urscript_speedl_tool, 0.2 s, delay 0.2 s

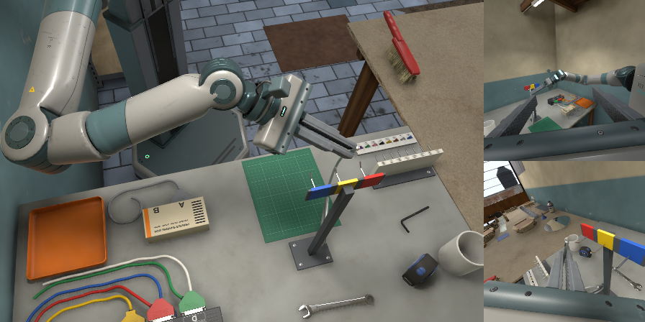R 205 564 371, 87 45 -18, -38 40 -84, 7. L 219 380 882, -50 7 -86, -86 -13 49, 128. Camera 873, 2 85 52, 100 -2 0

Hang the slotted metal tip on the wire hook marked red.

speedl(in_tool([0.003, 0.005, 0.006, 0.00, 0.00, 0.00]), a=5) # right
rq_move(255) # right
speedl(in_tool([0.000, 0.000, 0.000, 0.00, 0.00, 0.00]), a=5) # left
rq_move(0) # left
